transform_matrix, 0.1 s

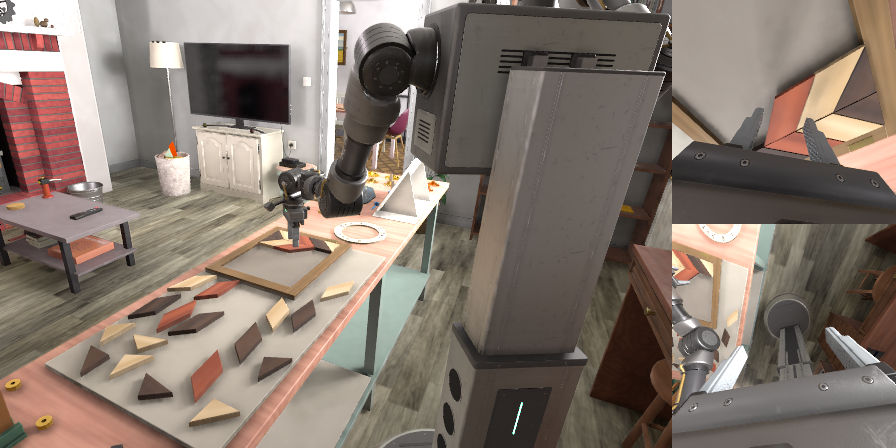R 315 -26 551, 0 0 -100, 0 -100 0, 110. L 529 433 61, 0 0 -100, 97 25 0, 56. Base. Camera -700 415 621, 92 -9 -38, -9 -100 4
right matrix: 1.000 0.000 0.000 0.315 0.000 -1.000 0.000 -0.026 0.000 0.000 -1.000 0.551; gripper: 0.110
left matrix: -0.250 0.968 0.002 0.529 0.968 0.250 0.000 0.433 0.000 0.002 -1.000 0.061; gripper: 0.056
base: 0.000 0.000 0.000

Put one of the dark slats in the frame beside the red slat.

left matrix: -0.306 0.952 0.001 0.495 0.952 0.306 0.000 0.453 0.000 0.001 -1.000 0.066
